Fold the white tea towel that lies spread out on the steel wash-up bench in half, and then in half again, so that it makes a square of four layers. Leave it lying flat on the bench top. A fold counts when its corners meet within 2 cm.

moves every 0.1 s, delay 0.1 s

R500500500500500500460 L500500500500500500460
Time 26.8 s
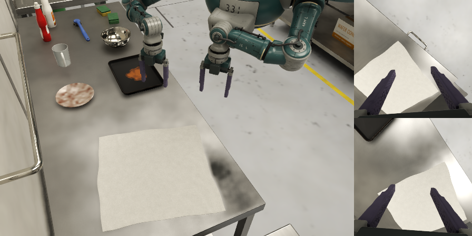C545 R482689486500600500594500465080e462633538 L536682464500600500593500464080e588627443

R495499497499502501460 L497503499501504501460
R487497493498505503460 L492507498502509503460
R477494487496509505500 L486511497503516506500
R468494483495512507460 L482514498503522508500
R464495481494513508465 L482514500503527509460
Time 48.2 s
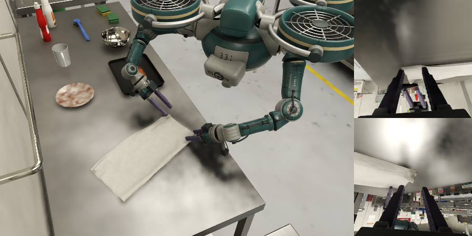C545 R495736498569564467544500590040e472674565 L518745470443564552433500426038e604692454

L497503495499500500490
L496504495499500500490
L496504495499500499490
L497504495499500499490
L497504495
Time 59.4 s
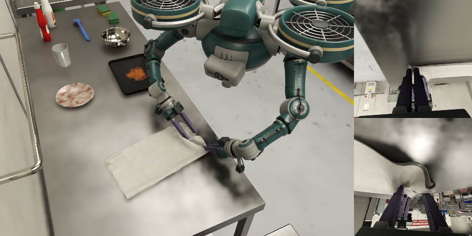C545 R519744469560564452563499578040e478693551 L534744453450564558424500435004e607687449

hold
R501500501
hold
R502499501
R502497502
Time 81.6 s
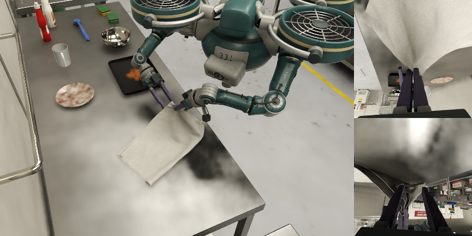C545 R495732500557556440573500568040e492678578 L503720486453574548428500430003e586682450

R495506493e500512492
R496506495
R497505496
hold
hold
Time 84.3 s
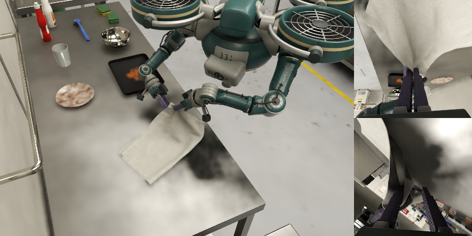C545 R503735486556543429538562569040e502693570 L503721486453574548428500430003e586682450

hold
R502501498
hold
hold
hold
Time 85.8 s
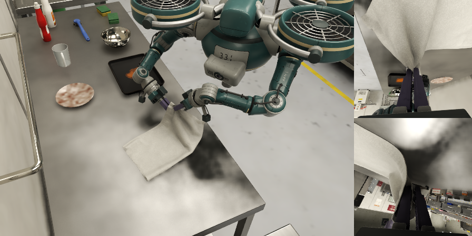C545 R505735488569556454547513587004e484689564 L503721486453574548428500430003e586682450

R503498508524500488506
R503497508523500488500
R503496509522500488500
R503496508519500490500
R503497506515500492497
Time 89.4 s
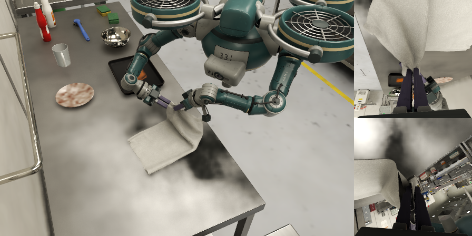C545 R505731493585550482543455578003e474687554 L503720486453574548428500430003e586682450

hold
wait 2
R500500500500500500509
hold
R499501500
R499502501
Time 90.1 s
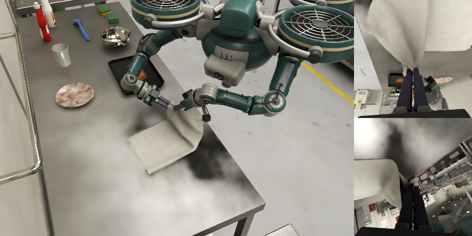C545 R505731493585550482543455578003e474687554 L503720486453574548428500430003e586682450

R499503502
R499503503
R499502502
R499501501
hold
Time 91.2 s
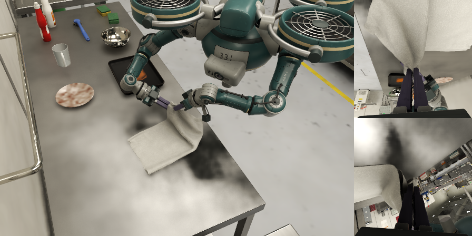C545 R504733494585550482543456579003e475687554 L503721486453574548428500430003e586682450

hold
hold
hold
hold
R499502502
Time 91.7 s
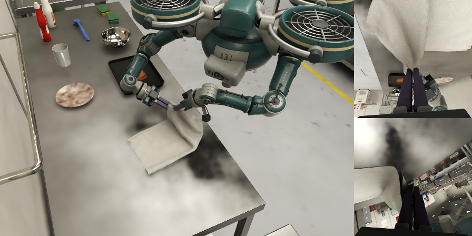C545 R504733495585550482543455578003e475687554 L503721486453574548428500430003e586682450

R498503503
R498504503
R499504503
hold
hold
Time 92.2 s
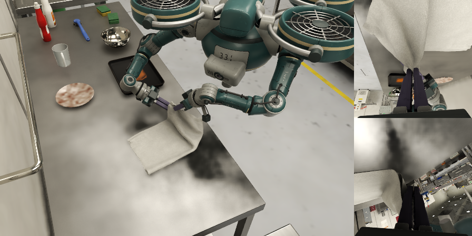C545 R503735496585550482543455578003e475687555 L503721486453574548428500430003e586682450

hold
R500500500500500501490
hold
hold
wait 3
R499498501505502498500
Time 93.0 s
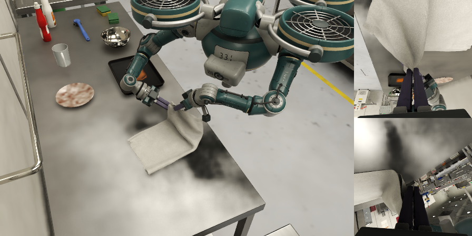C545 R503735496584551482544456578002e475687555 L503721486453574548428500430003e586682450

R498494502512505496500
R498490503518509494500
R499488504523512492500 L500500499500500500537
R499487504526513491500
R499487504527513490500
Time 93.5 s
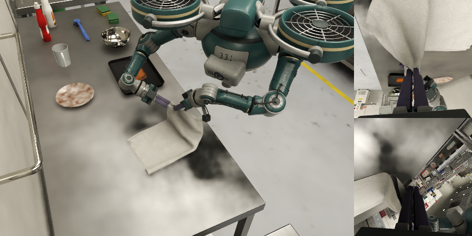C545 R503731497587547483547432556002e473685555 L503721485453574548428500430003e586682450

R500488504528514490500
R501489504528514490500
R502489504529513490500
R503490504529512490500
R505491505529512489500 L501500500
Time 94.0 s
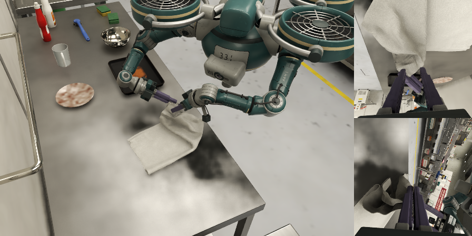C545 R503725499591539484540408504002e470680556 L503721485453574548428500430040e586682450

R506492505528511489500 L501499500
R505493504529511490500 L502499499500499500500
R504493503530511491500e494488502 L502497498
R505493503531511492500e493485502 L505493494501498501500
R506494503530510493500 L509489490502497503500
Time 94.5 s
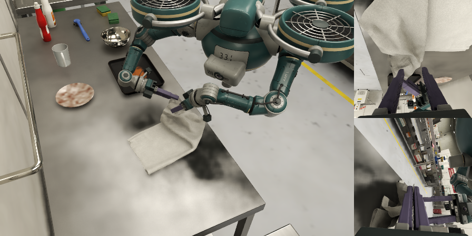C545 R506721501594531483519415451002e468675557 L504720485453574548429500430040e588681449

R506495503530510494500 L514488487503497503500
R505496502530510494500 L518490487503497503500
R504497502526508495500 L522498489504496504500
R503498501520506496500 L526507492505495506500
R503499501515505497500 L527515495505495506500
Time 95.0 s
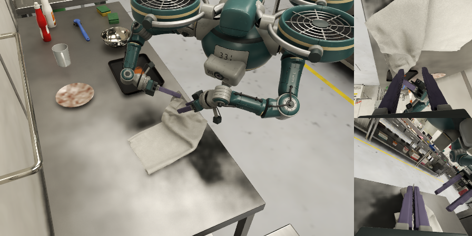C545 R508719503594529483500448415002e465670557 L512716479445568548434500425040e603684447

R502499501512504498500 L525519497504495505500
R501499501509503499500 L521520499503496504500
R500499500507502499500 L518518500502497503500
R500500500505501499500 L514514500502498502500
R500500500504501499500 L511511500
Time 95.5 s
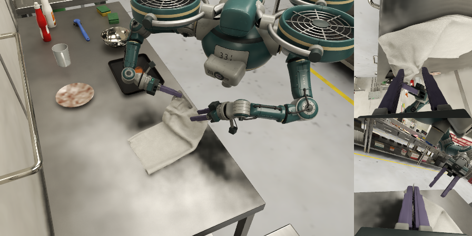C545 R509718503594529482494465407002e464668557 L524725477436560548440499420040e619689452

L506506500501499501500
hold
L500500500500500500500
hold
hold
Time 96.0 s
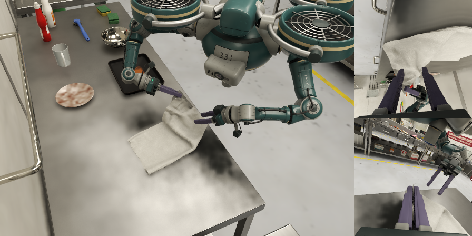C545 R509718503594529482493467406002e464668557 L526727477435559548441500420040e620690453

R497500499 L500502503500498499500
R494499498 L500505507500496499500
R492497497 L501507513500494499500
R490497496 L501508515499493499500
R490497496 L501508515499493499500
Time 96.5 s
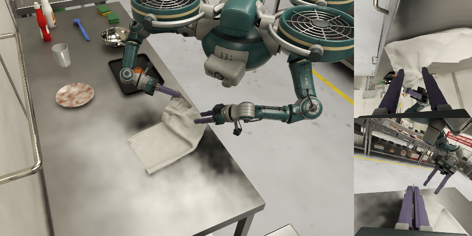C545 R506717502594529482493467406002e463668556 L526729481433560544446500416040e622692456

R491497496500501500500 L501507513499493499500
R492498497 L501506511500494499500
R494498498 L500504508500496499500
L500502505
L500501502
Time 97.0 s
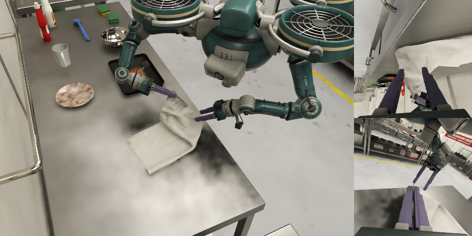C545 R502716501594529482492467406002e463668555 L527732486430562536454500411040e624695461

R500500500
hold
hold
R501502500 L500505502499497499500
R502504499501500500500 L500511504499494498500
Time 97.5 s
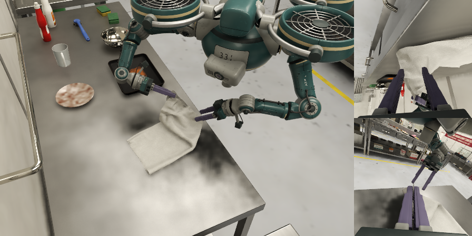C545 R502716500594529482492467406002e463668555 L527733487430562535456500410040e624696461

R502506499 L500516506499492496500
R502506499 L499518506498491495500
R502506499 L499518506498492496500
R502505499 L500515505498493497500
L500508502499496498500
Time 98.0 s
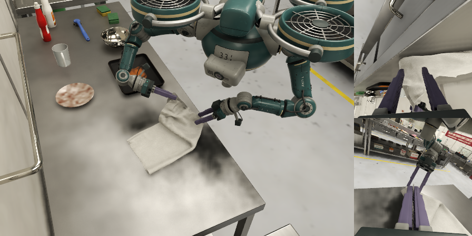C545 R503719500594529482492468406002e464671554 L526741490430567523468500405040e624701470

L500503501
R500500500
hold
hold
L500502500
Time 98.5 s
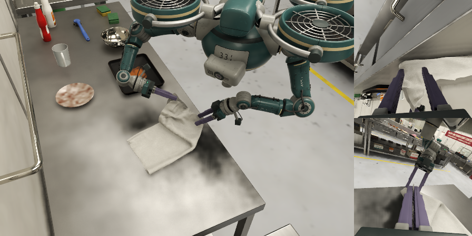C545 R504720500594529482492468406002e464671554 L526742490430568522469500405040e624702471

L501506501
L502508502
L501506501
L499503500
L499502500500500499500
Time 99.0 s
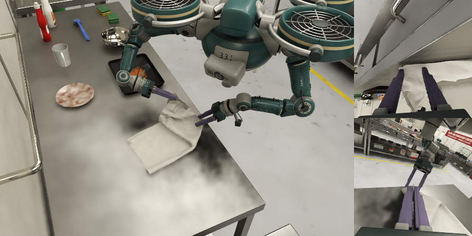C545 R504719500594529482492468406002e464671554 L527744490430568522469500405040e624702471

L499502500
hold
hold
hold
hold
L500503500
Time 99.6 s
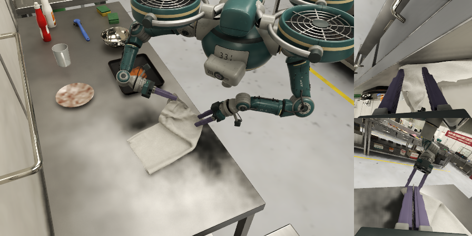C545 R504720500594529482492468406002e464671554 L526744490430568523469500405040e623702471

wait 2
L500503500500500499490
L499503499500500499490
L499503497499500500490
L499503495
L498503493
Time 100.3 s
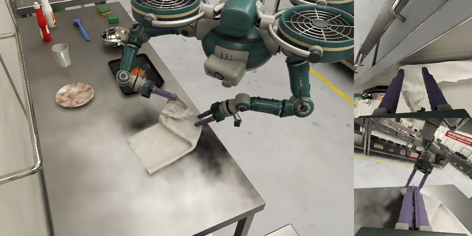C545 R504720500594529482492468406002e464671554 L526744490430567523469501405037e623702471

L498503492499499499490
L498503492499499499490
L499503493499500499490
L499504493499500499490
L499504495499500499493
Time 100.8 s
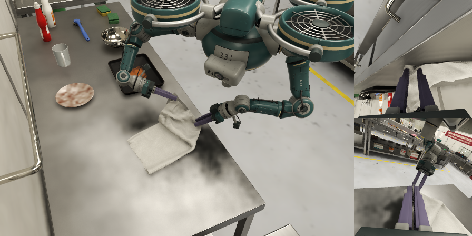C545 R504720500594529482492468406002e464671554 L525744487430568523469500405011e622701469

L500504497500500499494
hold
hold
hold
R498497501500499500509 L502504499499500498490
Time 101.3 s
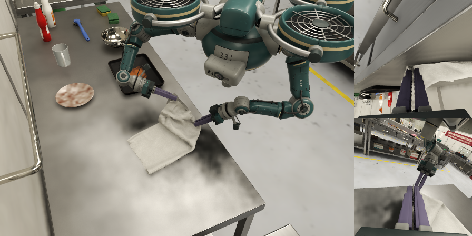C545 R504720500594529482492468406002e464671554 L524744486430567523469501405004e622701469

R497494502
R497493502500500500500
R498493502
hold
hold
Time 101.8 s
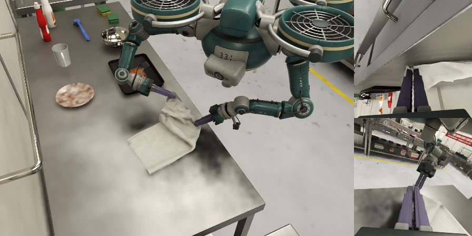C545 R502717501594530482493468406003e463668554 L524744486430568523469500405003e622701469

R500499500
hold
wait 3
R499498501
R498496502
R497494502
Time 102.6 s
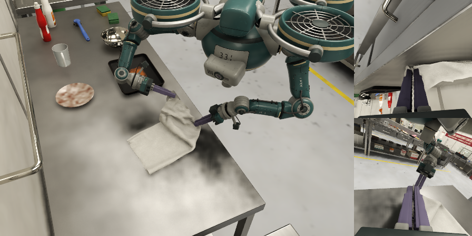C545 R502716501594529482492468406003e463668555 L524744486430568523469500405003e622701469

R497494502
hold
hold
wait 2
R499498500
R498497501
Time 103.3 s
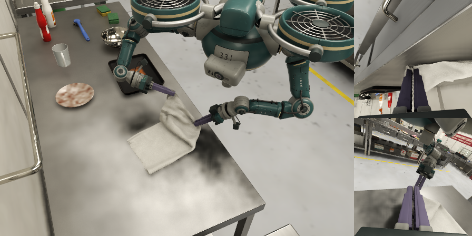C545 R501714501594529482492468406003e462666555 L524744486430567523469500405003e622701469

R498496501
R498497501
hold
R499499501
hold
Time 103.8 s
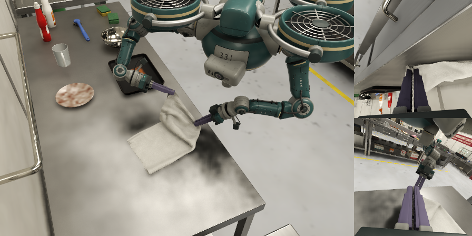C545 R501713502594529482492468406003e462665555 L524744486430567523469500405003e622701469

hold
hold
R499500500500500500490
R500501500 L502503499500500499500
R501498500501500499500e502504502 L503499499503501498500
R502495501501501498500e503504505 L505492498507502497500
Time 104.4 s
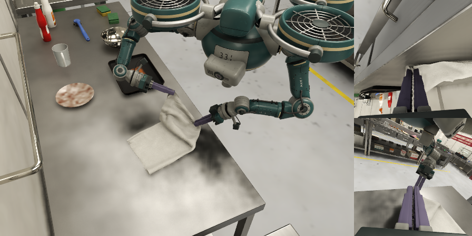C545 R501713502594529482492468406002e462666555 L524744486430567524469502405003e622701468

R503491501501502497500e504503507 L506482496513504496500
R506489502502503496500e506503510 L507474495518505496500
R509486502502503495500e509505514 L508467493522506495500
R511484504502504494500e513509517 L510462493525507494500
R512482505503504493500e516510519 L510461494526509491500
